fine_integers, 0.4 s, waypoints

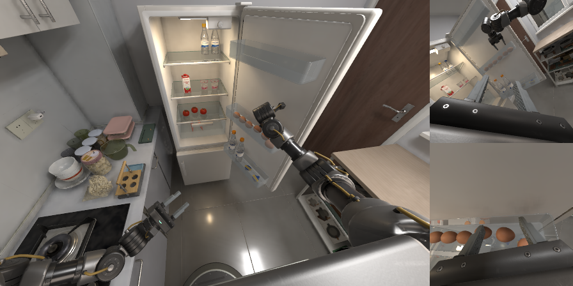R 686 -432 497, 41 -56 -72, -85 -52 -9, 73. L 417 70 386, 52 -85 11, -48 -39 -79, 54. Base. Camera 130 -15 975, 70 -14 -70, -19 -98 0
68639,-43221,49706,22996,-13475,9936,7300,41714,7009,38570,11633,-16820,22776,5384,0,0,0

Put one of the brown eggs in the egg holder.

68889,-43131,48346,23496,-14662,7996,7000,41740,6981,38561,11635,-16823,22771,5384,-6,0,4
